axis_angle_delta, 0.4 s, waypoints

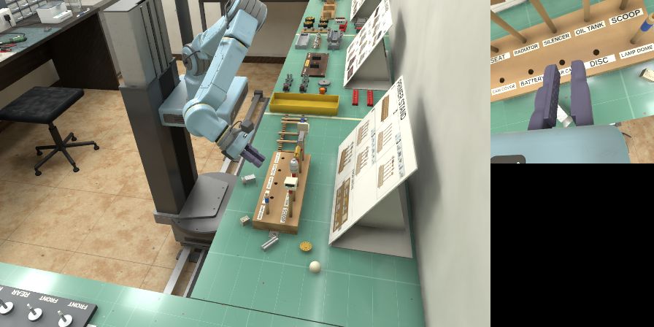R 387 -510 123, 80 -10 -60, -12 -99 0, 14. Base. Camera 584 -1288 743, -23 76 -61, 97 23 -7

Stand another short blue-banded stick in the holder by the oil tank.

position: 1.7 9.0 1.3; rotation: 0.12 0.98 0.13 24.3
base: 0.0 0.0 0.0
